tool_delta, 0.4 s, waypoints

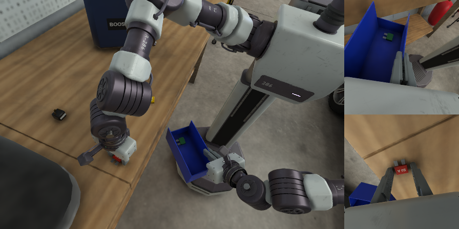R -90 560 215, 0 100 0, -87 0 50, 43. L 202 593 273, -33 58 75, 91 0 40, 2. Camera 1512, 11 81 57, 99 -14 0

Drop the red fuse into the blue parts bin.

R499500501500500500457 L500500500500500500498
